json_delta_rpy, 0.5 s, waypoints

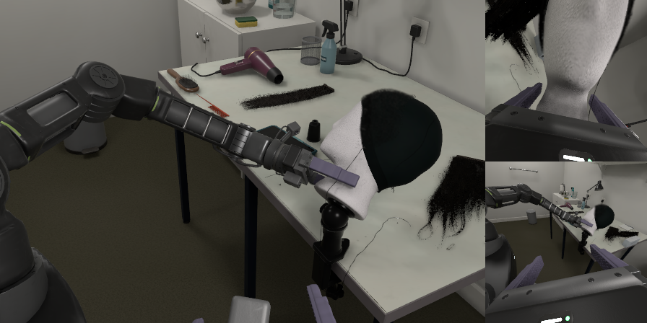R 330 -187 334, 43 79 -44, 90 -33 29, 110. L 737 154 145, 57 -81 -15, -47 -46 75, 110. Camera 173 -464 721, 38 75 -54, 89 -45 0

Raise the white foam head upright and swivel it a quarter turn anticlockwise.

{"right": {"rotation": {"roll": 0.0, "pitch": -0.1, "yaw": 0.0}}, "left": {"position": {"x": -0.1, "y": 0.3, "z": 0.4}, "rotation": {"roll": 0.0, "pitch": 0.2, "yaw": 0.1}, "grip": 0.76}}
